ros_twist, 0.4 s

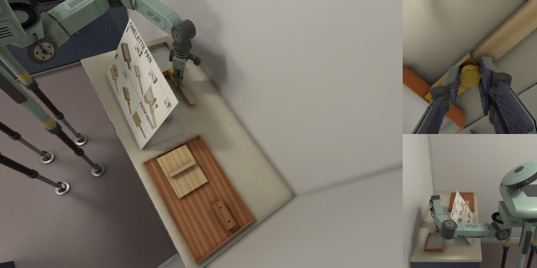R 678 -279 55, 0 0 -100, -74 -67 0, 23. Base. Camera 262 -801 824, 38 26 -89, 79 -59 17

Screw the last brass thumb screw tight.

twist: {linear: {x: -0.001, y: 0.001, z: 0.000}, angular: {x: 0.00, y: 0.00, z: -2.09}}
gripper: {position: 0.019}
cmd_vel: {linear: {x: 0.000, y: 0.000}, angular: {z: 0.000}}
